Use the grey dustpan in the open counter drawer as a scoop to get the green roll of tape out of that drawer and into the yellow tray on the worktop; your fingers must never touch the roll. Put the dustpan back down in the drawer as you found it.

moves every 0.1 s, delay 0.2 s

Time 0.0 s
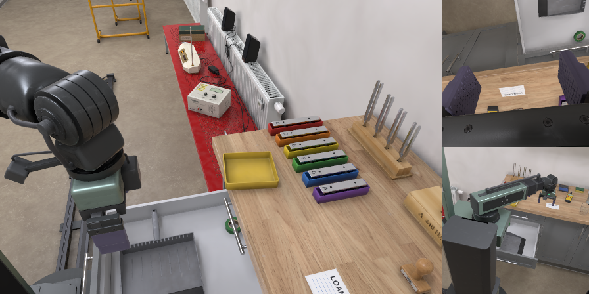C540 R463597323500600500477500597094e441548335

hold
B500503500
B500511500
B500521500
B500532500
B500541500
B500550500
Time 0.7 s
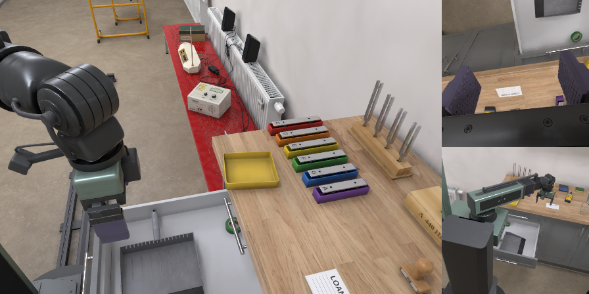C540 R461597331500600500477500597094e439548343

B500556500
B500561500
B500565500
B500566500
B500566500
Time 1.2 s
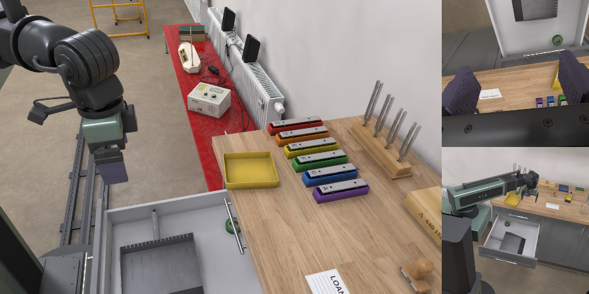C540 R454597362500600500477500597094e432548374

B500564500
B500561499
B500556499
B500550500
B500541500
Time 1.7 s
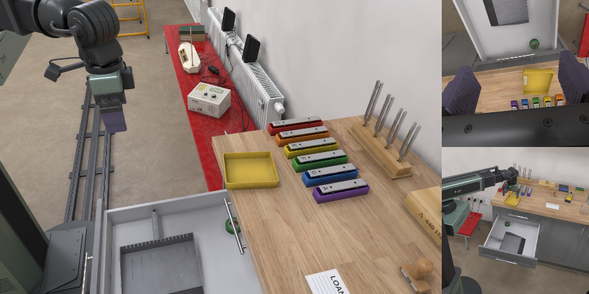C540 R446596393500600500477500597094e425548401

B500532500
B500522500
B500512500
hold
hold
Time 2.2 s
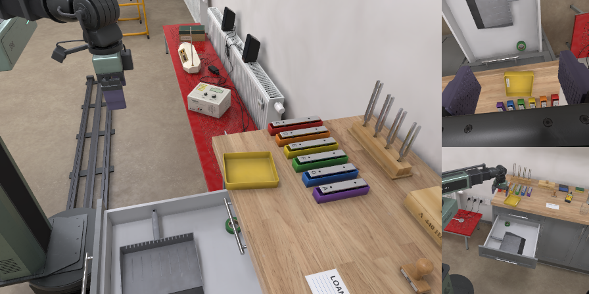C540 R442596411500600500477500597094e420548422

hold
hold
hold
hold
hold
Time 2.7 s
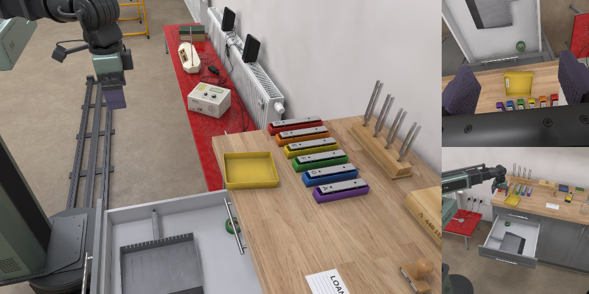C540 R442597411500600500477500597094e420548422

R500500499497496500500
R499499496491488501500
R498497492483477503500
R499493489475466506500
R501485487468456511500
R504476488464451516500
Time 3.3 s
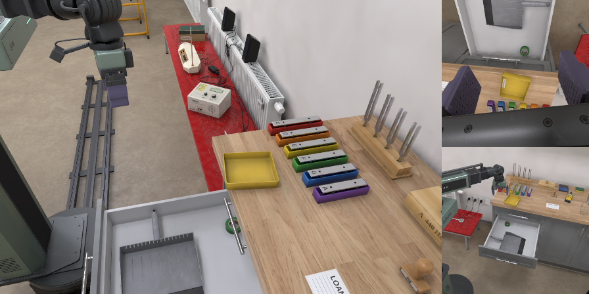C540 R441596408499598481453516587094e419548427

R507469492462451520500
R510464496463454523500
R512464501466461523500
R510469504473471519500
R507478504482482512500
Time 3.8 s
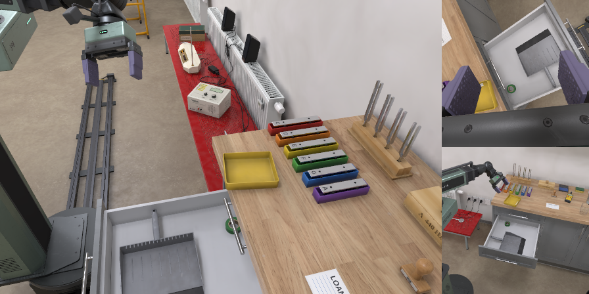C540 R445581404511568428402518502094e416548445

R503489502491492505500
R501496500
R500499500499500500500
hold
R500500500
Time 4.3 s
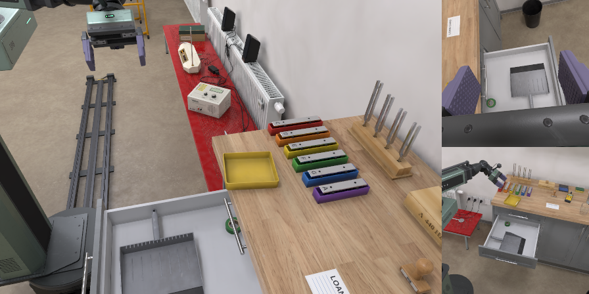C540 R447574405520553418403500477094e414548451

R500502500
R500505500
R500509500e500509500
R500513500e500513500
R500518500e500517500
R500521500e500520499
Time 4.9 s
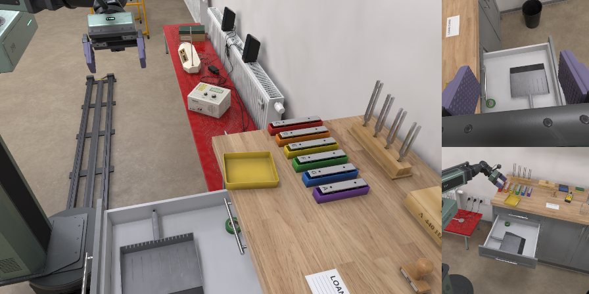C540 R447576405520553417403500477094e414550451

R500525500e500521499
R500528500e500522498
R500527500e500522498
R500526500e500522499
R500527500e500522499
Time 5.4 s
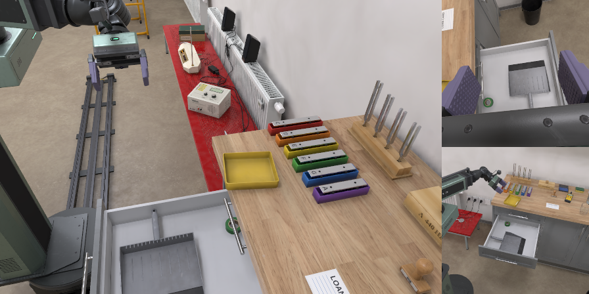C540 R447587405519554418403500477094e414561451

R500526500e500522499
R500525500e500522500
R500525500e500522500
R500525500e500522500
R500525500e500522500
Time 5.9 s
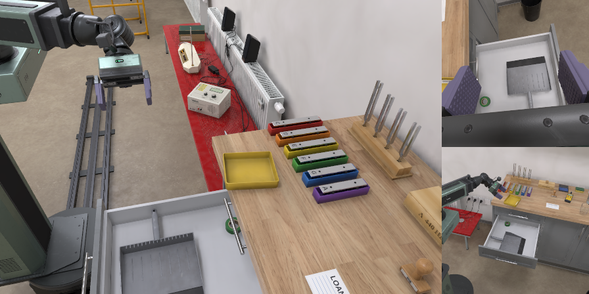C540 R447600405519555418403500477094e414573451

R500525500e500522500
R500525500e500522500
R500525500e500522500
R500525500e500522500
R500527500e500522500
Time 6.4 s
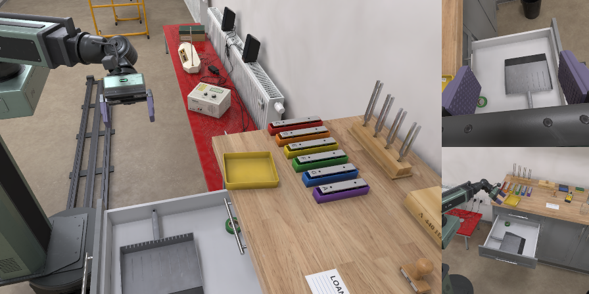C540 R447613405519554418403500477094e414586451

R500526500e500522500
R500526500e500522500
R500526501e500522500
R500525500e500522500
R500525500e500522500
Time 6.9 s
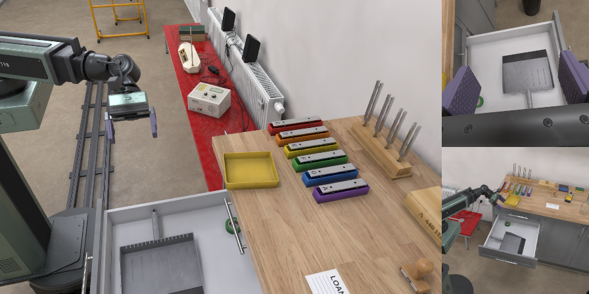C540 R447625405519555419403500477094e414598451

R500525500e500522500
R500525500e500522500
R500524500e500522500
R500521500e499522501
R500516500e499519501
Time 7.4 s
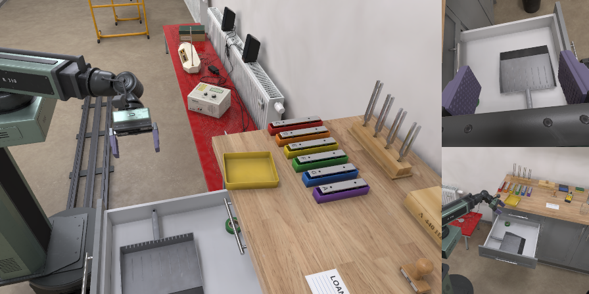C540 R447638405519554418403500477094e414611451

R500511500e499512501
R500505500
hold
hold
hold
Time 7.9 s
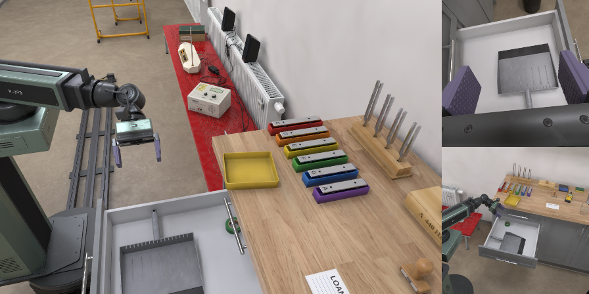C540 R447645405520553417403500477094e414619451

hold
R500503500
R500506500e500506500
R500510500e500510500
R500514500e500514500
R500518500e500518500
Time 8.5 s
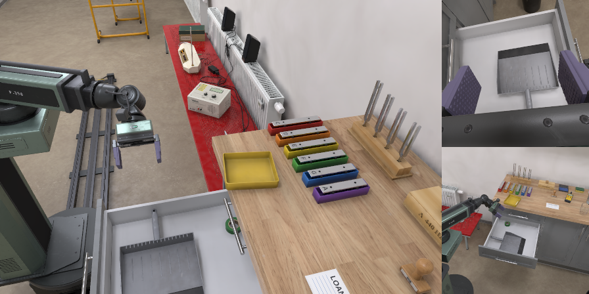C540 R447647405520553417403500477094e414620451

R500521500e500520500
R500525500e500521499
R500528500e500522498
R500527500e500522499
R500526500e500522499
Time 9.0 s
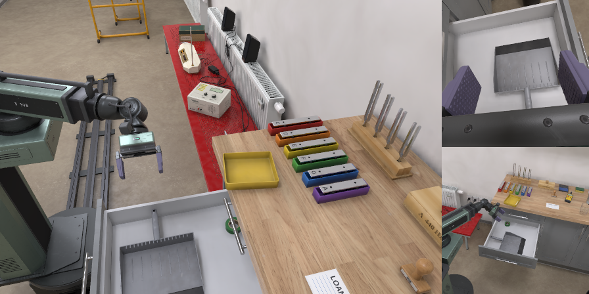C540 R447659405519554418403500477094e414633451

R500526500e500522499
R500526500e500522500
R500525500e500522500
R500525500e500522500
R500525501e500522500
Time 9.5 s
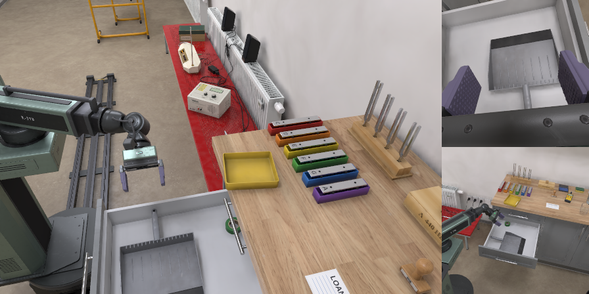C540 R447671405519555418403500477094e414643451

R500525501e500522500
R500525500e500522499
R500526500e500522499
R500526500e500522499
R500525500e500522499
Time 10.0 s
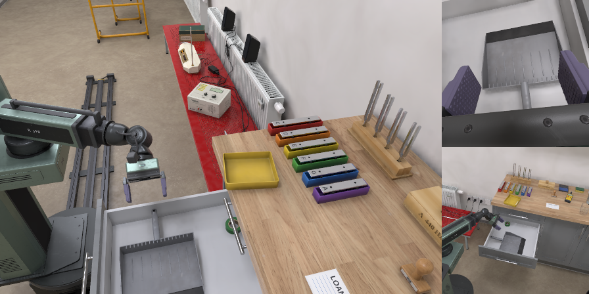C540 R447683405519554418403500477094e414655451

R500525500e500522500
R500526500e500522499
R500525500e500522499
R500526500e500522499
R500526500e500522500
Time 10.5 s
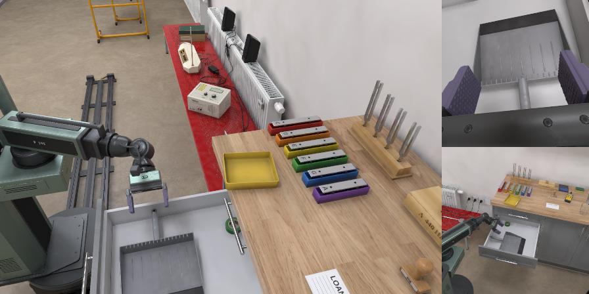C540 R447696405519555418403500477094e414668451

R500525500e500522500
R500525500e500522500
R500526500e500522500
R500525500e500522500
R500523500e500522500
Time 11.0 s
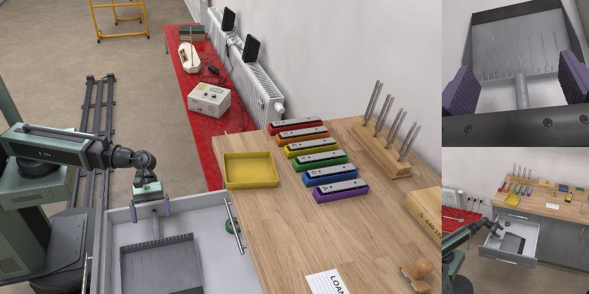C540 R447708405519555418403500477094e414680451

R500520500e499522501
R500517500e499519501
R500511500e500512500
R500506500e500506500
hold
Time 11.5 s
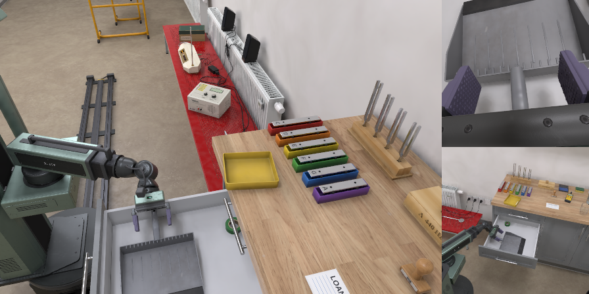C540 R447719405520553417403500477094e414692451

hold
R502504500503500501484
R504510500507499502461
R503515500511499502500
R501517501513500503500
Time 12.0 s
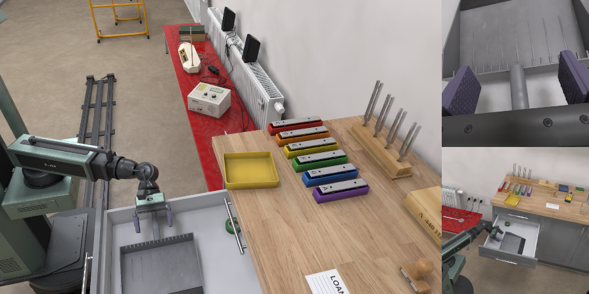C540 R448721405519556419403500477094e414694451

R500517502513500503500
R500515502512500503500
R500512502510500503500
R500508501507500502500
R499504500504500501500
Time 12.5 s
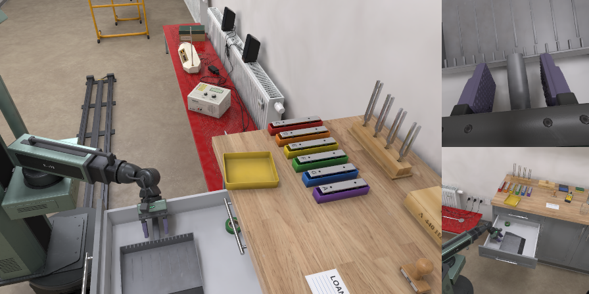C540 R449730406516574435403500476055e417694445

hold
hold
R501500500500500500460
R501500500500500500460
R500500500500500500460
hold
